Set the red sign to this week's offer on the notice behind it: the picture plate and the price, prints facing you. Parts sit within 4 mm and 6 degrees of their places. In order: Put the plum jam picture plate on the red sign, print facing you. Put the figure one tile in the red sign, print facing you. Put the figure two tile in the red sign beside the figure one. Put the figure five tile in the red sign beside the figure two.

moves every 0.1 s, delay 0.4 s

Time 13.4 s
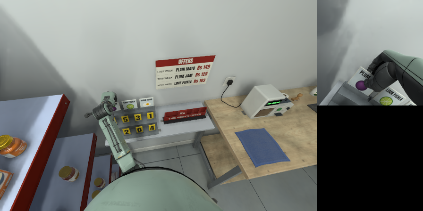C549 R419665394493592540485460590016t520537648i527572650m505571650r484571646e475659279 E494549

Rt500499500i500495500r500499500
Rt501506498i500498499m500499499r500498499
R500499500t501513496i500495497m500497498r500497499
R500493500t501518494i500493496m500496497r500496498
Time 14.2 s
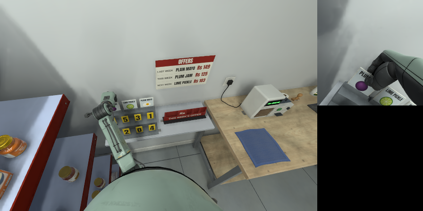C549 R419665394493592540484460590003t520542648i527563649m505563650r484564646e475659279 E494549

R504448500r501500500
R508446500
R513449500
R520460500
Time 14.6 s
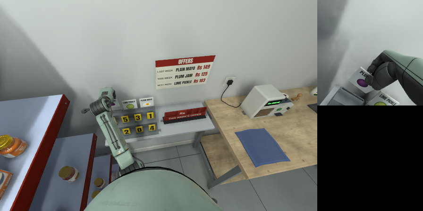C549 R419656394493591540484459590000t520543648i528563649m505562649r484562645e472657282 E494549

R528474501
R539491501
R548504500
R552510500
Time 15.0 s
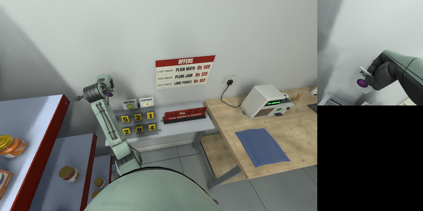C549 R423630394493591540485459590000t520543648i527563649m505562649r484562645e468650292 E494549

R554510500
R554510500499500499500
R553510501498500499500
R553510501496499498500
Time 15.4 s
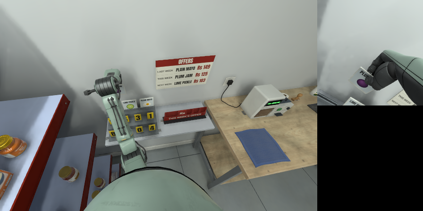C549 R439625394493591540485459590000t520543648i527563649m505562649r485562645e475651295 E494549

R553509501495499497500
R553509501494499496500
R553510501493499495500
R552511502493499495500
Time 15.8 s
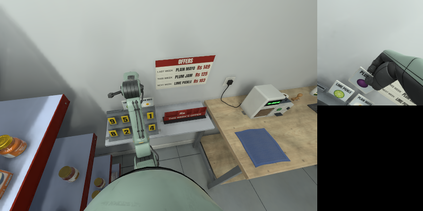C549 R463629394493592539484461590000t520543648i527563649m505562649r485562645e488655292 E494549

R552513502493499495500
R551517501493499495500
R549520501494499495500
R545525501495499495500
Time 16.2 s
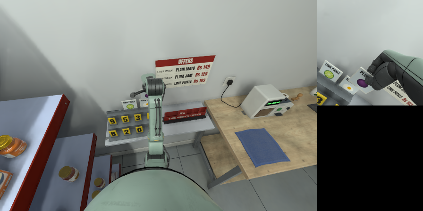C549 R487634394498595530480470593000t520543648i527563649m505562649r485562645e499654294 E494549

R540531501495500496500t500516495m501495498r499501500
R529535500497500498500
R517535500498500499500r500499500
R507526500
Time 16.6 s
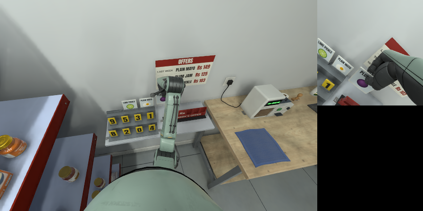C549 R508640394503598521477480595000t520543648i527563649m505562649r485562645e509653296 E494549

R501515500
R499507499501500499500
R500502499
hold
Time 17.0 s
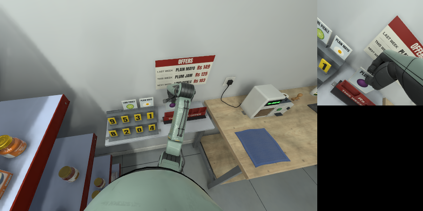C549 R524657394507599515475487596000t520544648i527563649m505562649r484562645e513655291 E494549

hold
R499500500
R499502500
R499504500500501499500
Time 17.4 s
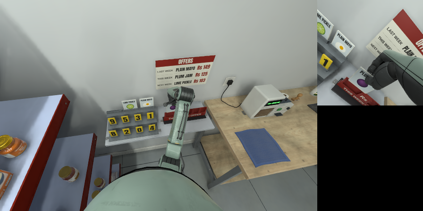C549 R525661394508599515475487596000t520544648i527563649m505562649r484562645e513657289 E494549

R499505500500501498500
R499505500
R499506500
R499505500
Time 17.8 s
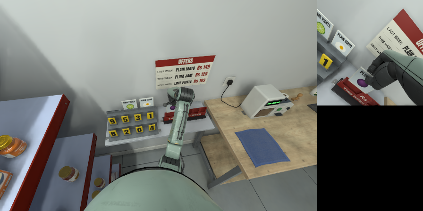C549 R525662394508598515475487596000t520544648i527563649m505562649r484562645e513657289 E494549

R500504502
R500503504
R499501504
R497501503i500493498r500498499
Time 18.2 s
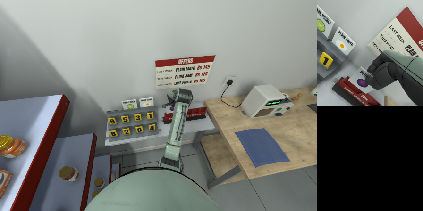C549 R524664394510598515476488596000t520544648i527563649m505562649r484562645e512657288 E494549

R496501502
R495500500
R496500500500497500500
R497501500500495500500
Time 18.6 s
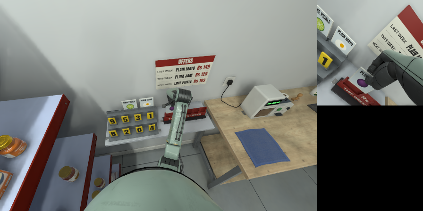C549 R524665395510598515476488596000t520544648i527563649m505562649r484561645e512657288 E494549

R499502500500496501500
R502503500499498503500
R504504501499500504500
R505504501499501504500
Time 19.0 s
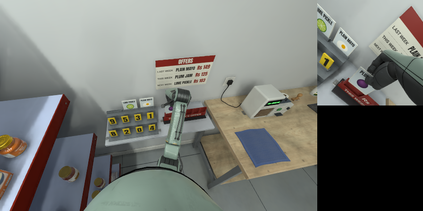C549 R522666396509598515473488595000t520544648i527564650m505562649r484561644e511657288 E494549

R504503500499501504500
R504503500500501504500
R504504500500502503500
R505504499499502503500
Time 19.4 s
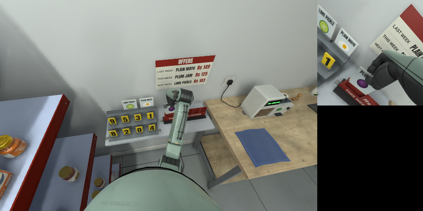C549 R523668396505599514471488595000t520544648i527564650m505562649r484561644e513657289 E494549

R504504500500501503500
R502504500
R501505500
R500506500
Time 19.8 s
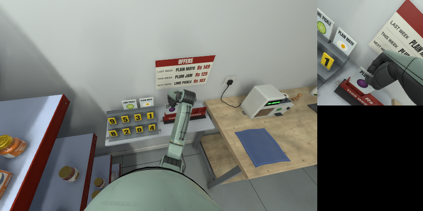C549 R524669396500599513474487596000t520543648i527563650m505562649r484561644e514657288 E494549

R500506499
R500506499
R500505500
R500505500
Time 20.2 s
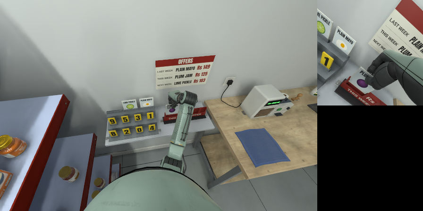C549 R525671396497599514475486596000t520543648i527563650m505562649r484561644e515657288 E494549

R500506500
R500506500
R500505500
R500505500
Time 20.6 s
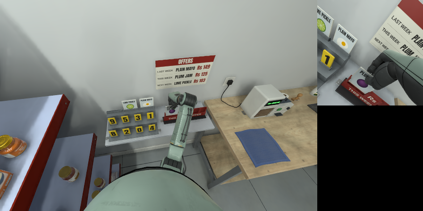C549 R525674396498599514475486596000t520543648i527563650m505562649r484561644e514658287 E494549

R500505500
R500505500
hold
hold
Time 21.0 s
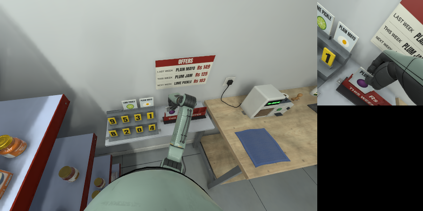C549 R525676396498599514475486596000t520543648i527563650m505562649r484561644e514658286 E494549

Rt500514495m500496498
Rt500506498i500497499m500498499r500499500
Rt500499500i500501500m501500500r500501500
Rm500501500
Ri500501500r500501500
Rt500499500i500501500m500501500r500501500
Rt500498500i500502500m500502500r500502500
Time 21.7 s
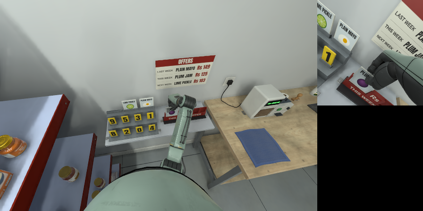C549 R525678396498599514475486596001t519543648i528564650m505562650r484561645e514658285 E494549

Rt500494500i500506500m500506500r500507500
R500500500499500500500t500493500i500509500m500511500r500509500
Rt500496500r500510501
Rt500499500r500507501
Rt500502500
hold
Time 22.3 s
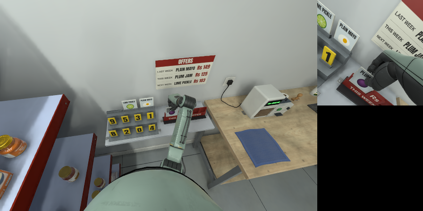C549 R525678396498599514475486596008t519539648i528568650m505566650r484565645e514658285 E494549

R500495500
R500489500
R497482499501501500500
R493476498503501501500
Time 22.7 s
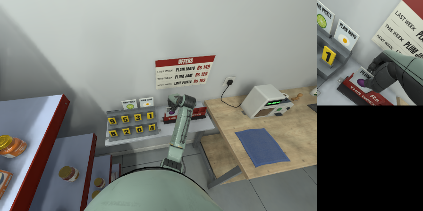C549 R525678396498599513475487596020t519536648i528575650m505575650r484575645e514658285 E494549

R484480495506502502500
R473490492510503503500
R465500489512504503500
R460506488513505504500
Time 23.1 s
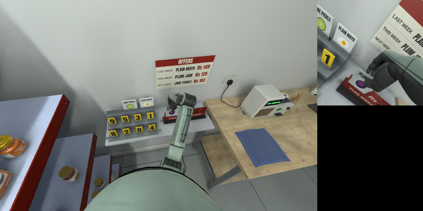C549 R525673396498599514475486596019t519537648i528575650m505575650r484575646e514658286 E494549

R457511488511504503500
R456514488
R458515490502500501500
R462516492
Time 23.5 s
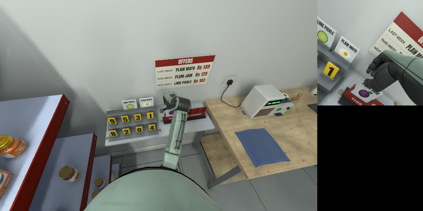C549 R514668393495596527480473594019t519537648i528575650m505575650r484575646e508663277 E494549

R472518493
R485521496
R494519498
R499514500
